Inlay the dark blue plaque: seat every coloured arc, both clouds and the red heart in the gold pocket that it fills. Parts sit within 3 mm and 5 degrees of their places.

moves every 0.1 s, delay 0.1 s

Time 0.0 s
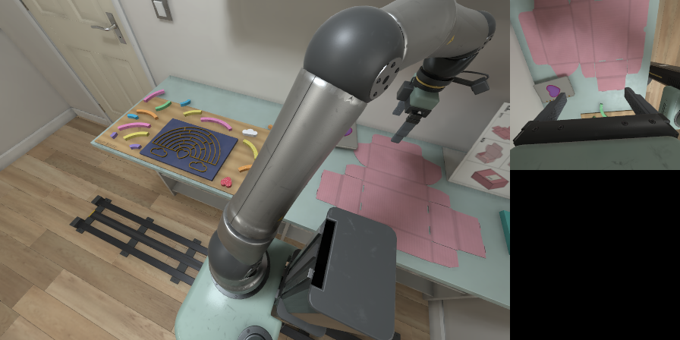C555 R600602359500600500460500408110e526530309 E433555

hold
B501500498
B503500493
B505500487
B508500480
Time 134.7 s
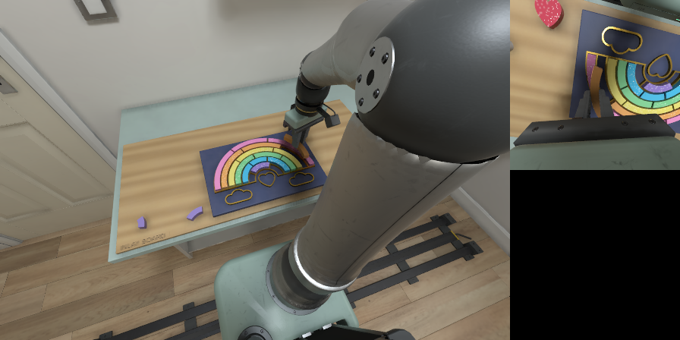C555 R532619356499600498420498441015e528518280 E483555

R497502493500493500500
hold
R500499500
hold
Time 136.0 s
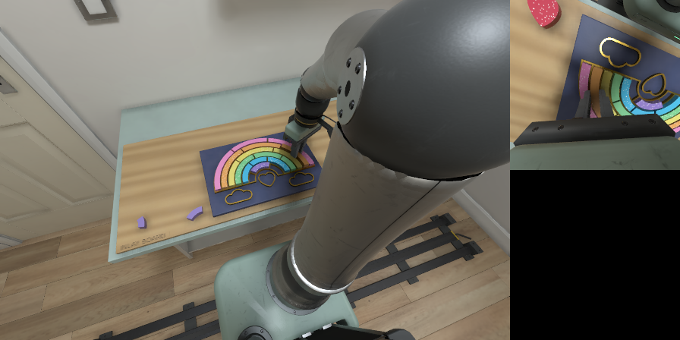C555 R531624352496600497426495433015e524518277 E483555

hold
R500500500500500500510
R500500500500500500508
hold
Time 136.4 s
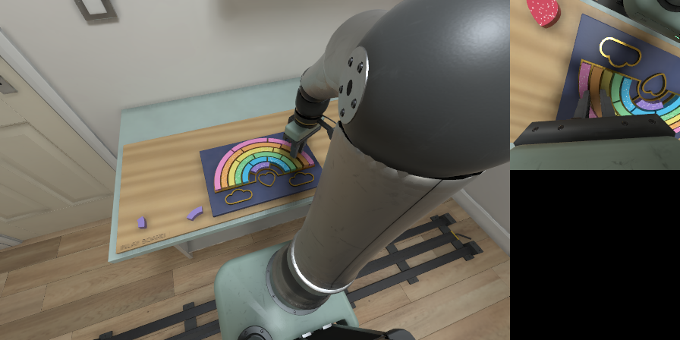C555 R531624352496600497426495433025e524518277 E483555

hold
hold
hold
R500489500
R500480500
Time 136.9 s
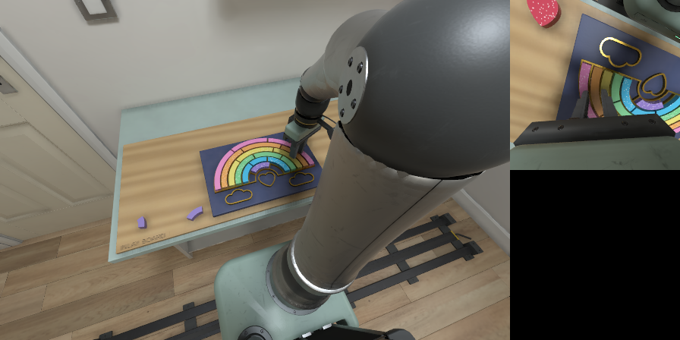C555 R531623352496600497426495433023e524518277 E483555

R499486500
hold
Re505500499
hold
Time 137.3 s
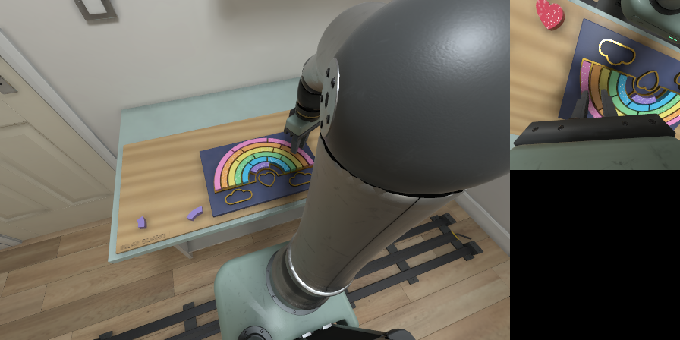C555 R531618352496600497426495433023e521518274 E483555

R500500500e506499499
Re506499499
hold
R496500497500497500515
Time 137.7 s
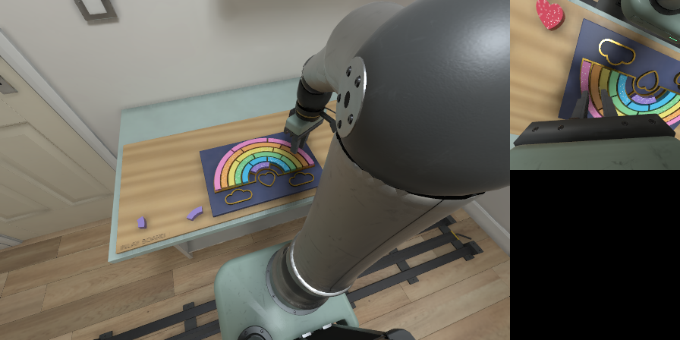C555 R531618352496600497426495433023e523518274 E483555

R487499491501492500500
R474499483501484500500e489500480
R463499475501477500500e486501472
R455499471501472500500e483503467
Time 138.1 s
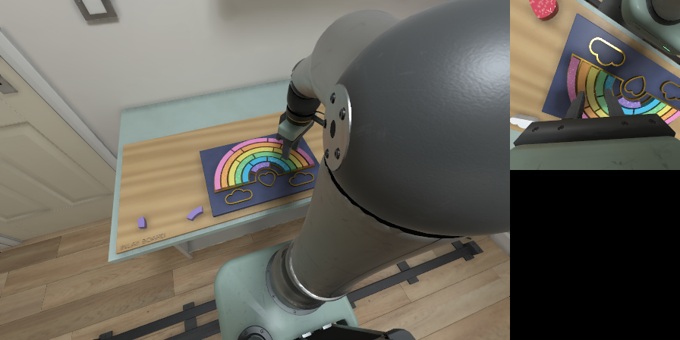C555 R523618347497600498439496421038e520518269 E483555

R451500468501469500500
R450500468501469500500
R451500468501469500500
R451500467501469500500
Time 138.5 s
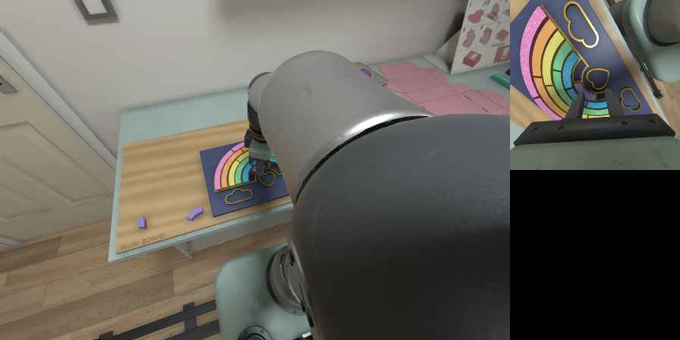C555 R501618333498600499482499402038e514520254 E483555

R450500467501469500500
R449500466500468500500
R449502467500468500500
R451503468500469500500
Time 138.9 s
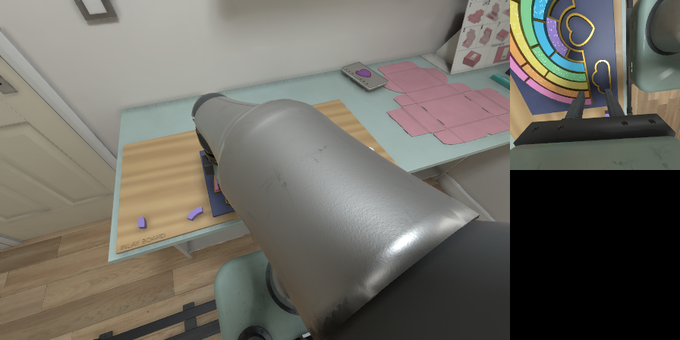C555 R479618318500600500530500405038e516521245 E483555

R457504472500473500500
R465505478500479500500
R476505486500486501500
R486504492499492501500
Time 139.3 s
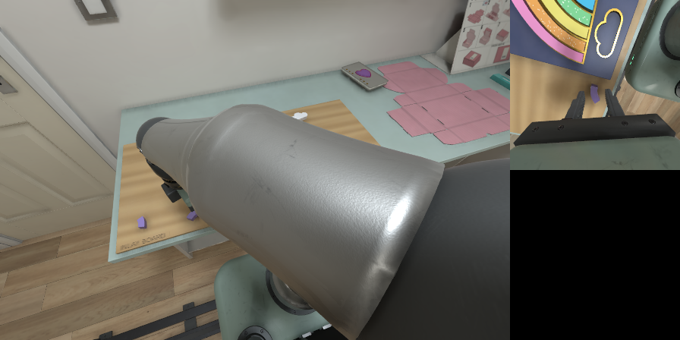C555 R462620307501600501563500422038e519520250 E483555

R494502496
hold
R500500500500500500500
hold
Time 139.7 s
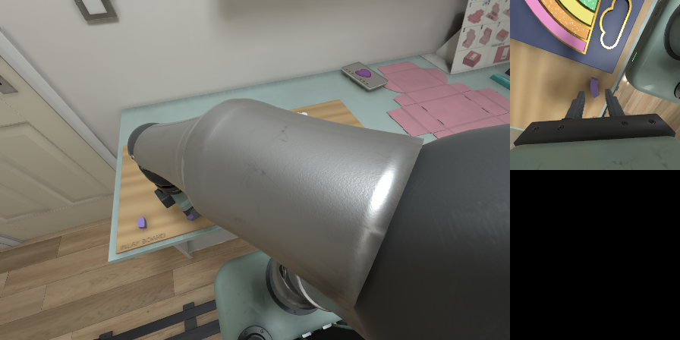C555 R459621305500600500566500425038e519519253 E483555

hold
R500509501
R499517501500499500500
R499516501
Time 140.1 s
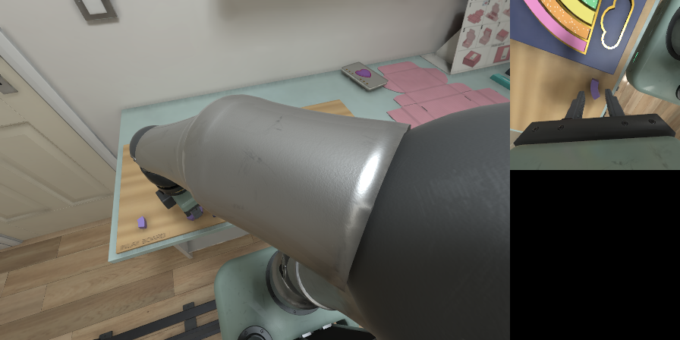C555 R459624306500600500567500425038e519519255 E483555

R500512500
R500508500
R500504500
hold
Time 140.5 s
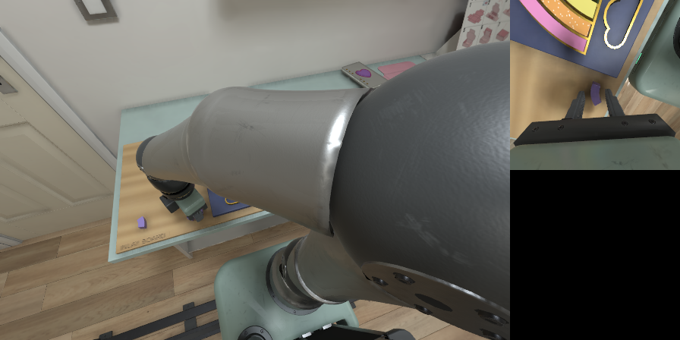C555 R459628306500600500567500426038e519518261 E483555

hold
R500500500500500500462
hold
hold
hold
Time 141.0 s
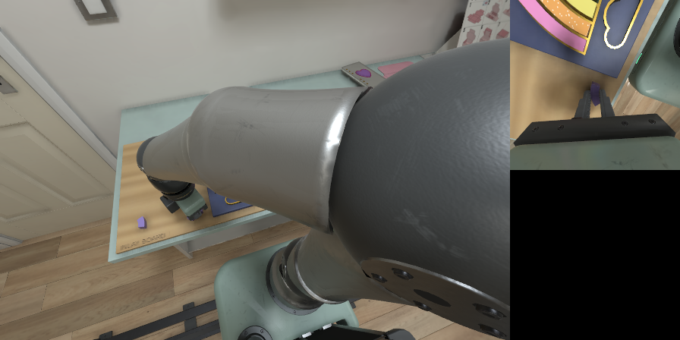C555 R459629306500600500567500426016e519518262 E483555

hold
hold
R500487500
R501476501500501500500
R509477505500507500500
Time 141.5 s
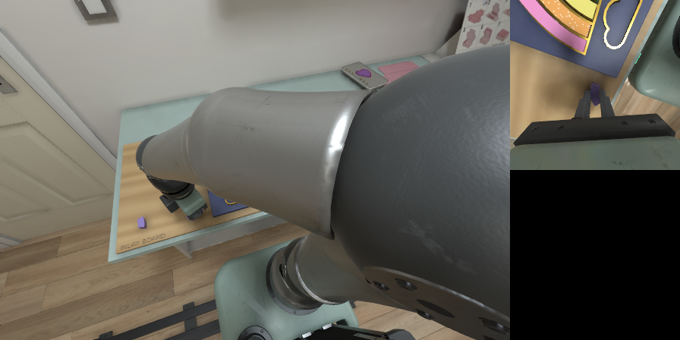C555 R459626306500600500567500426016e519518259 E483555

R519485512500515500500
R530490519500523500500
R539494525500530500500e494505481
R545497528500534500500e490504486
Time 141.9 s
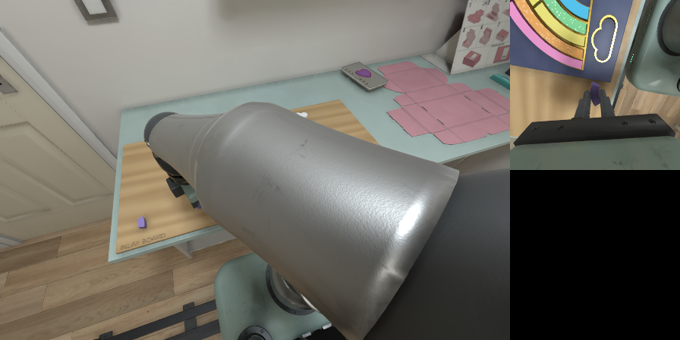C555 R467619311500600500549500413016e520520249 E483555

R547499529500536499500e491502496
R547500529500537499500e497498507
R548500529500537499500e498497512
R548501530500537499500
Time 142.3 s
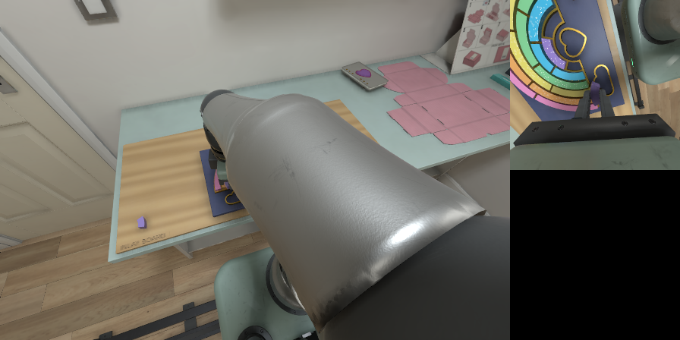C555 R487618323499600500497500400016e517521246 E483555

R547502529500536499500
R542503526500532499500
R534504522501526499500
R524504516501519499500
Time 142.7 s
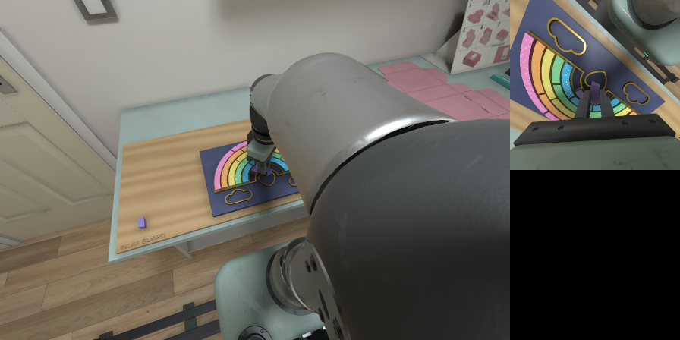C555 R508618335499600499446499416016e516519255 E483555

R515504510500512499500
R507503505
R502501501500501500500
hold
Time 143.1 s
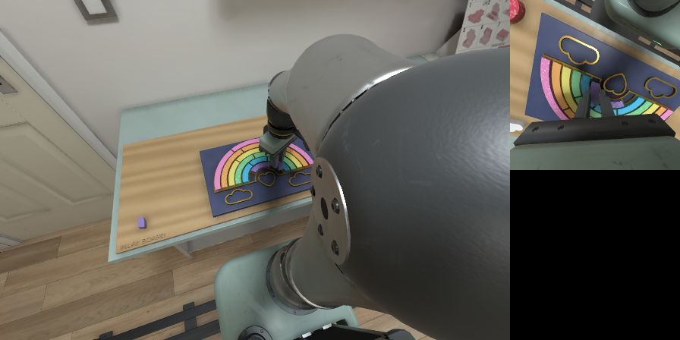C555 R515620340500600500430500428016e517518261 E483555

hold
hold
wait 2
R500505499
R501509498500501500500
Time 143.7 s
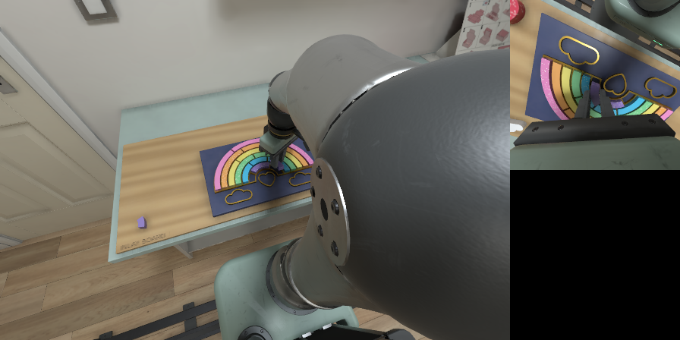C555 R515620340500600500430500429016e517518261 E483555

R501509498
R500507499
R500504500
hold
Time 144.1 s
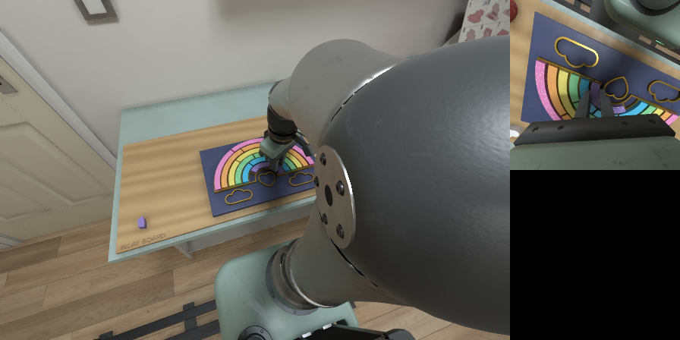C555 R516624339500600500429500429016e518518262 E483555

R500500500
hold
R500500500500500500510
R500500500500500500507
hold
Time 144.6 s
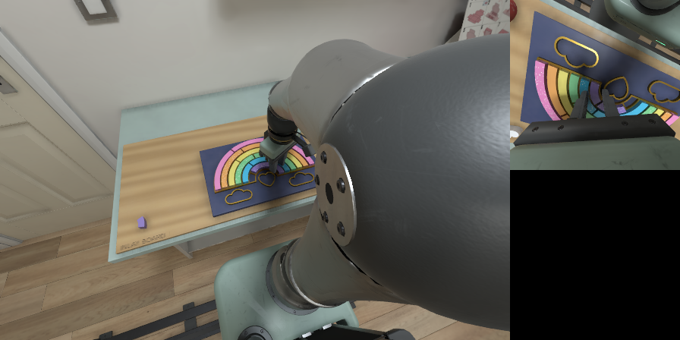C555 R516624339500600500429500429026e518518262 E483555

hold
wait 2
R500490500
R498480499500499500515
R490485495500492500500
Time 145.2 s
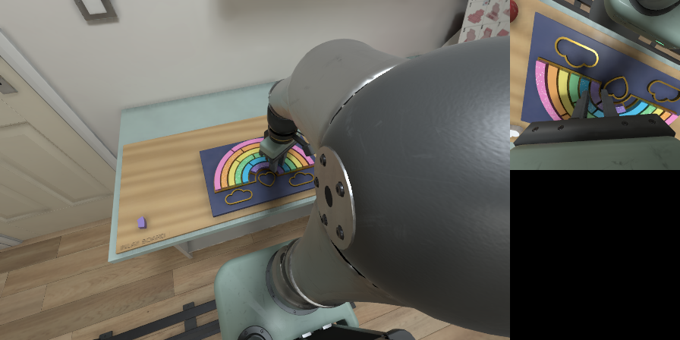C555 R516622339500600500429500429023e517518261 E483555

R481494492500483500500
R469499486500472500500e497502487
R460499481500464500500e498502485
R455500479500460500500e503502488
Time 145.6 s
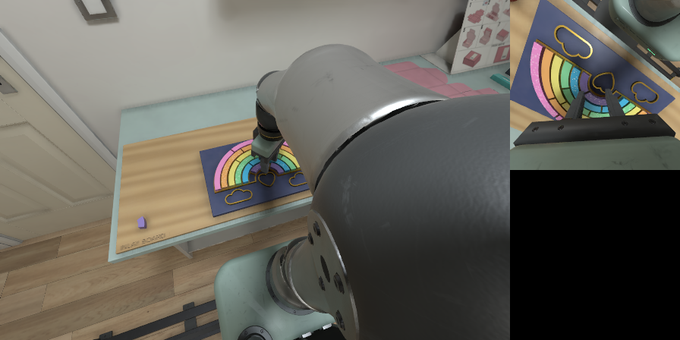C555 R507618336500600500450500413038e516519255 E483555

R453500479500458500500
R451500478500457500500
R451500478499457501500
R452500478499457501500
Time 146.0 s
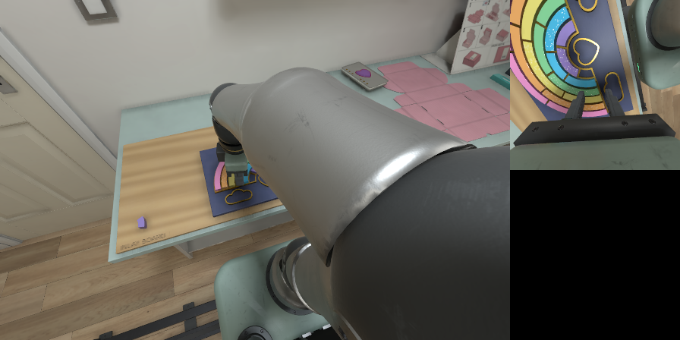C555 R486618326501600501512500401038e518520252 E483555

R452500479500457501500
R451500478500457501500
R451500478500457500500
R451500478500457500500
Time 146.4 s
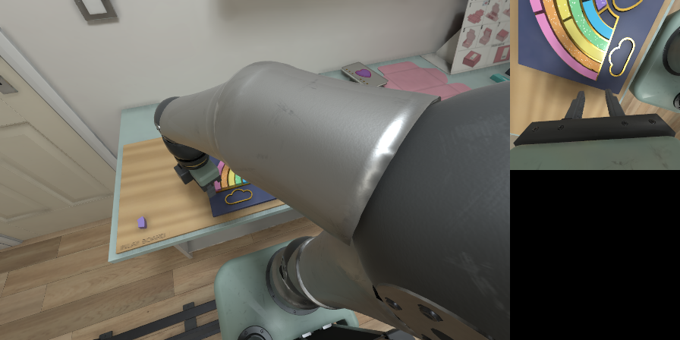C555 R465618316500600500571500430038e521518259 E483555

R451501479499457501500
R451502479499457501500
R453502478500458501500
R458504480500463500500e480509546
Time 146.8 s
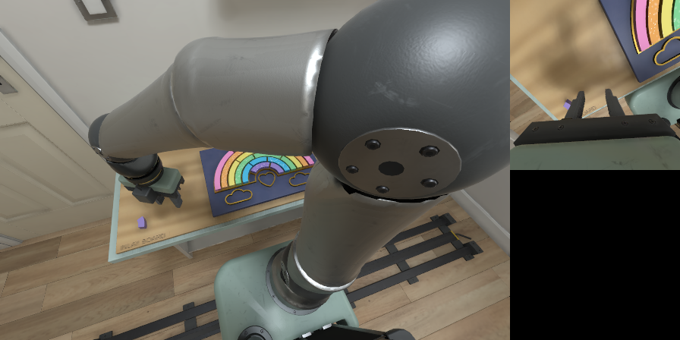C555 R443618307500600500599500490038e517518277 E483555

R465506484500469500500e479511543
R475506490500478501500
R485504493500487501500
R493502497500494501500
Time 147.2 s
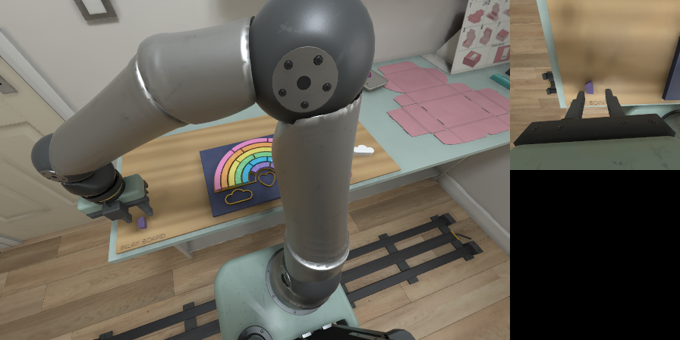C555 R427620300501600500593499537038e508522294 E483555

hold
R500500500
hold
hold
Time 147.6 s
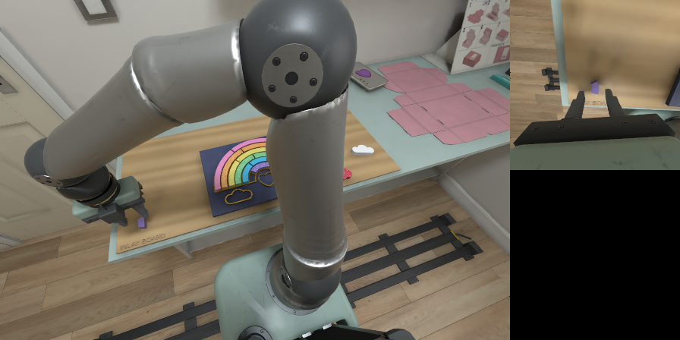C555 R425621299500600500591500542038e507523295 E483555

hold
R500509501
R500517501
R500517501
R500512500500501500500
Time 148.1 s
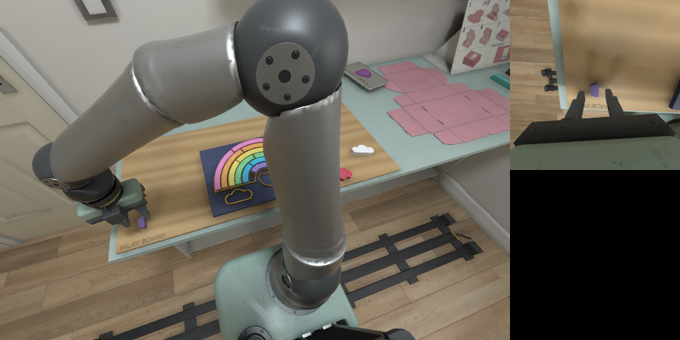C555 R425625299500600500591500542038e506524297 E483555

R500508500
R500504500
hold
hold
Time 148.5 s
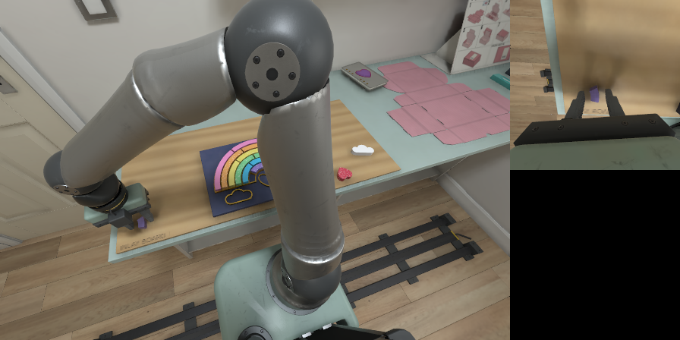C555 R425629299500600500591500541038e504525299 E483555

R500500500500500500462
hold
hold
hold
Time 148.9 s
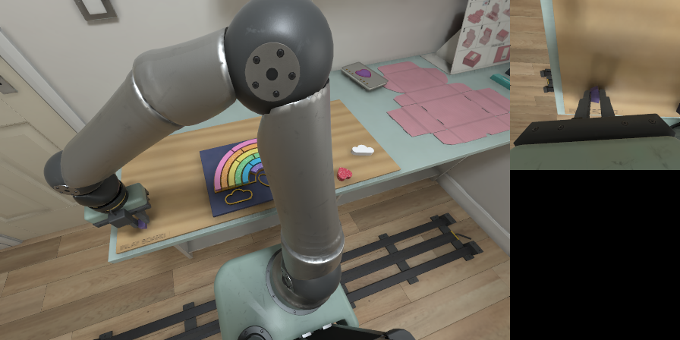C555 R425629299500600500591500541016e504525299 E483555

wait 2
R500487500
R500476500500501500500
R502478501500508500500
R503485502500518500500
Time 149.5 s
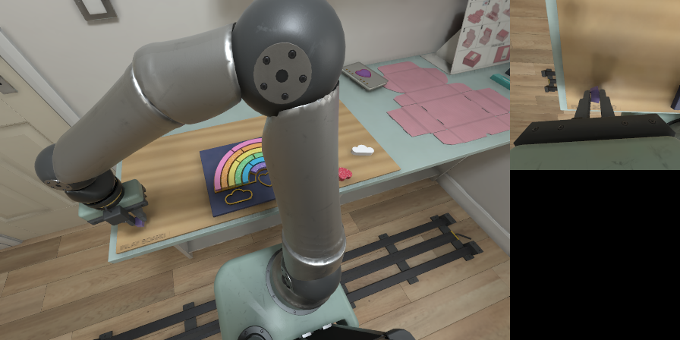C555 R425623299500600500591500541016e506524297 E483555

R506490503500529500500
R508494503500537500500
R509497504500542500500
R509499504500544500500
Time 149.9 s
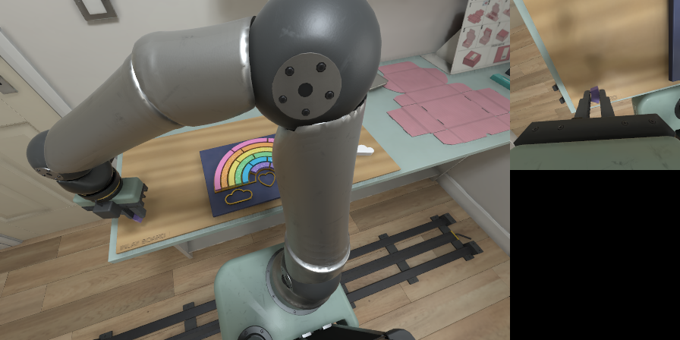C555 R428618300500600500600500500016e509521290 E483555

R509500505499545500500
R511500505499545500500
R517500508500545499500
R524499511500545499500
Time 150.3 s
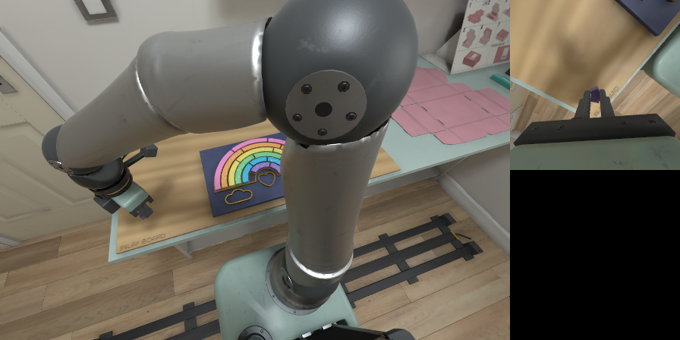C555 R432618303500600500577500436016e512520284 E483555

R532500516500545500500
R539500518500545500500
R543500520500544500500
R544500521500544499500
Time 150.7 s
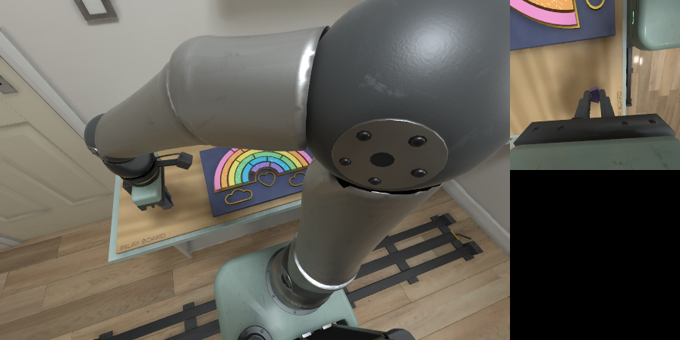C555 R446618309500600500517500401016e518518273 E483555

R545500521500545499500
R545500522500545499500
R545500522500545500500
R545500521500545500500
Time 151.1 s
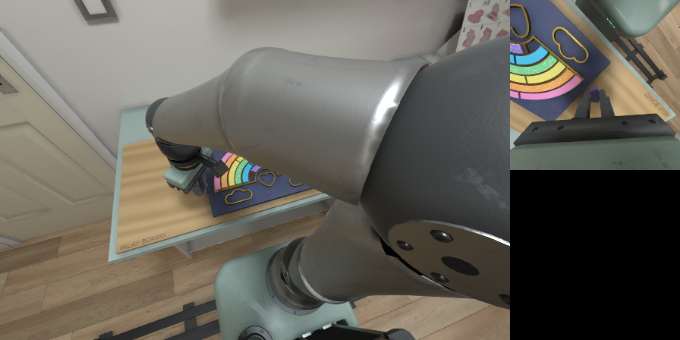C555 R466618318500600500450500414016e523518262 E483555

R545500521500545499500e497502485
R544502521500544499500
R540503519500539499500
R533503515501532499500
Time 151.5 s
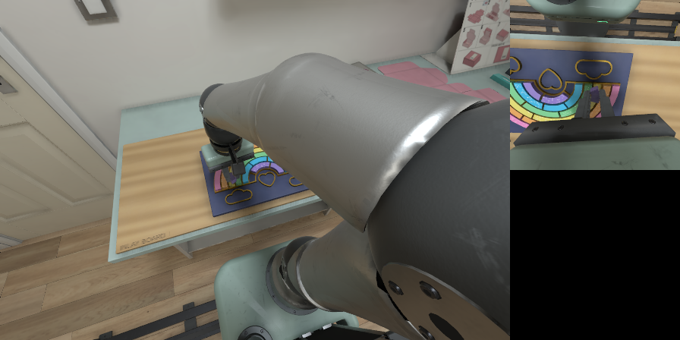C555 R486618328499600500406499466016e523519256 E483555

R522504511501522499500
R514503507500514500500
R506502504
hold
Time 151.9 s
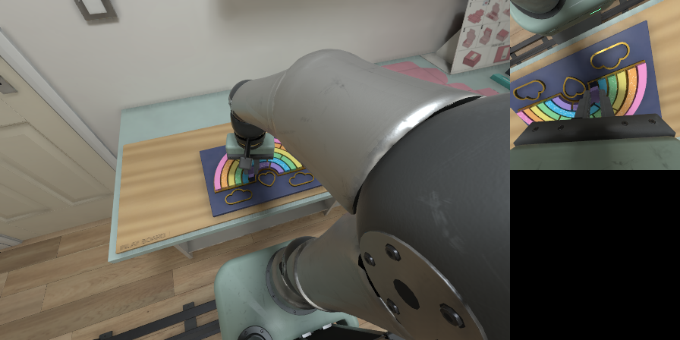C555 R497620333500600500400500503016e522518257 E483555

R500500500500500499500
hold
hold
hold
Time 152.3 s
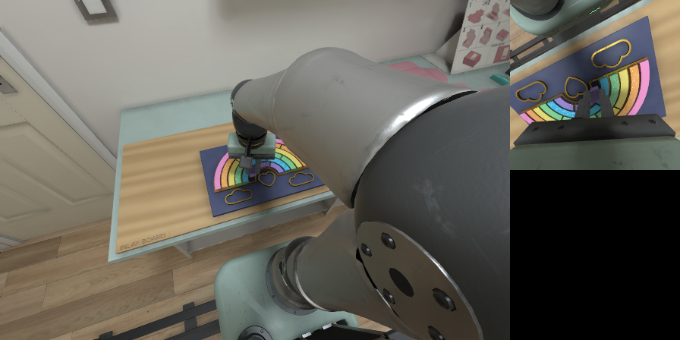C555 R498620333501600500400501504016e522518257 E483555

hold
R499505498500501501500
R499510496
R500509496
R500506498
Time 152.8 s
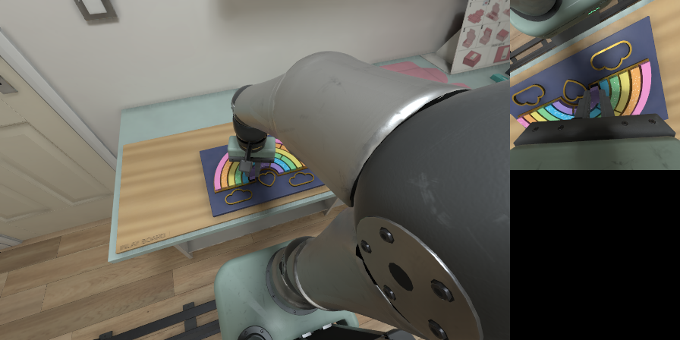C555 R497623332500600500400500505016e522518258 E483555

R500504500
hold
hold
R500500500500500500510
R500500500500500500507
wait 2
